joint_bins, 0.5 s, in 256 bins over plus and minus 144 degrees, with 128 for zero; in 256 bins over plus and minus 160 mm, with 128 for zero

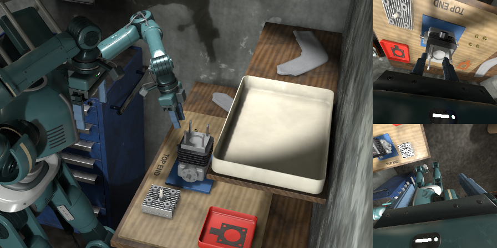R joints 164 32 -117 89 -31 110 -128, 311 -166 527, 0 0 -100, 0 -100 0, 110. L joints 122 60 -108 125 -87 81 64, 416 230 244, 30 -1 -96, -1 100 -1, 40. Torso joints 421. Base. Camera 799 -1071 1240, -21 77 -60, 96 29 3

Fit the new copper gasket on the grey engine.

128 128 128 128 128 128 128 255 130 143 124 123 125 129 109 93 128 128 128 128
